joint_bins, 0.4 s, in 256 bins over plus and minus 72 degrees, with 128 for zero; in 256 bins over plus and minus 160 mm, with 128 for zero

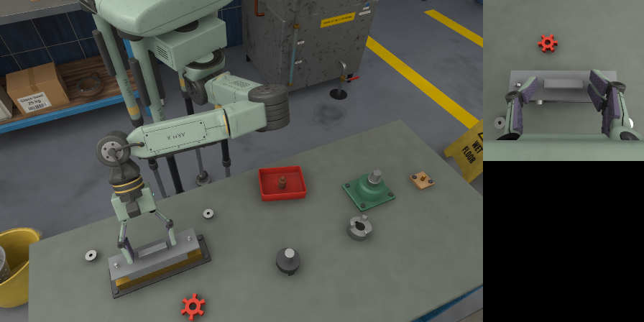R joints 4 112 82 111 102 93 -95, 557 -444 962, 54 -20 -82, -36 -93 0, 88. Torso joints 598. Base. Camera 958 -509 1670, -48 43 -77, 68 73 -2

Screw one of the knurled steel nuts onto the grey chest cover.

135 131 122 116 116 135 123 98 128 128 128 128
